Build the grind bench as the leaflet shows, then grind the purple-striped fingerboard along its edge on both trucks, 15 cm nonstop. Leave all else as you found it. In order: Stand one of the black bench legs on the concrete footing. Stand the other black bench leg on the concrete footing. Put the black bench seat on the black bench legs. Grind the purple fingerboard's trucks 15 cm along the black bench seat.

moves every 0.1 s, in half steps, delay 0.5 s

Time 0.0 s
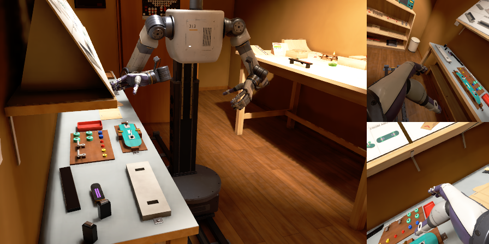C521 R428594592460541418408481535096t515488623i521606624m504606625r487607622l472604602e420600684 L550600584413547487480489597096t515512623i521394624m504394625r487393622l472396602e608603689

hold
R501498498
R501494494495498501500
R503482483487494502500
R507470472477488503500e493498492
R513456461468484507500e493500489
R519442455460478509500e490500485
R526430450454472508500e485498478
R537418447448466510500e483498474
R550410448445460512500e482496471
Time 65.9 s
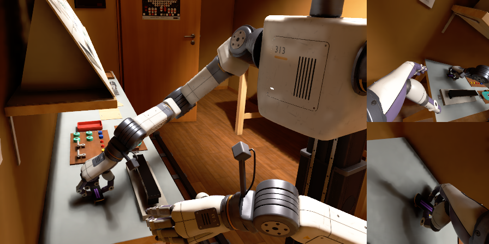C521 R435636441491597521409500459014t517526607i518566608m506544564r490541557l479540552e495586518 L497600379468547582590489542096t515512623i521394624m504394625r487393622l472396602e613603346

R612468486493506517500e532530493
R609474486493506517500e535536483
R604480488493506517500e541540477
R579498490496506511500e536532481
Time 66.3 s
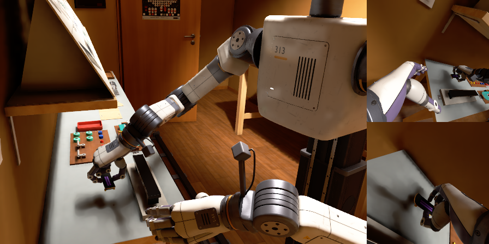C521 R446623440485597518408493461015t517526607i518566608m506545562r490543556l478542551e497586522 L497600379468547582590489542096t515512623i521394624m504394625r487393622l472396602e613603346

R547516495499504506500
R520522498
hold
hold
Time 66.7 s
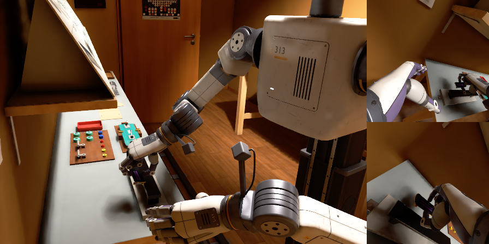C521 R466617437474596514408480465015t517526607i518566608m506545562r490543556l478542551e504592521 L497600379468547582590489542096t515512623i521394624m504394625r487393622l472396602e613603346

hold
hold
R502500501497498501500
R503506502491496500500
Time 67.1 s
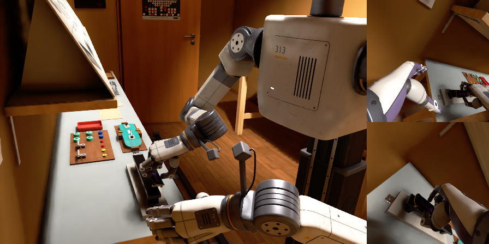C521 R479618435467594512409473469015t517526607i518566608m506545562r490543556l478542551e510597519 L497600379467547582590489542096t515512623i521394624m504394625r487393622l472396602e613603346

R505510503487494499500
R503510502487494499500
R502510501
R500510500
R500510500
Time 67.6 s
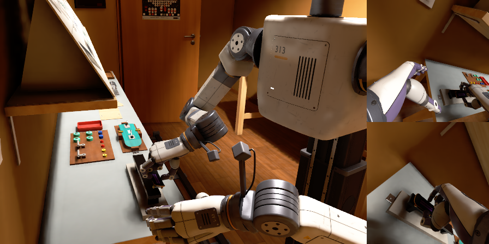C521 R480618435468594512409473469015t517526607i518566608m506545562r490543556l478542551e510597519 L497600379468547582590489542096t515512623i521394624m504394625r487393622l472396602e613603346

R500510500
R500508500
R500500500
hold
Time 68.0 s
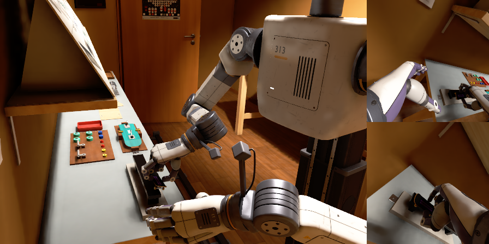C521 R480620435467594504410470468015t517526607i518566608m506545562r490543556l478542551e511594524 L497600379468547582590489542096t515512623i521394624m504394625r487393622l472396602e613603347

hold
hold
hold
hold
